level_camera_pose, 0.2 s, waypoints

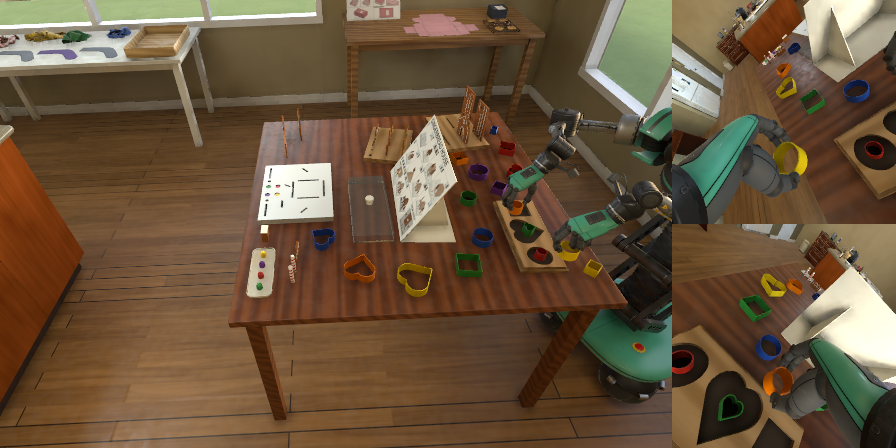R 587 912 1065, 1 100 -2, -97 1 -23, 36, tips 15 22 124, 24 73 125, 6 73 125, -11 42 56, -22 42 51. L 625 834 792, 0 100 1, 100 0 -2, 46, tips 15 -16 124, 24 -77 126, 6 -77 125, -10 -43 56, -22 -42 51. Base. Camera 1033, -2 68 73, 100 3 0
R647728516501600498403501477036t500500500i500500500m500500500r500500500l500500500 L656708448500600501600500498046t500500500i500500500m500500500r500500500l500500500 B500500500

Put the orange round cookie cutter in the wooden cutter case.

R653728502501600498403501477021t500511498i500494499m500494498l501500501 L656708448500600501600500498031t501488498i500506499m500506499r500501500
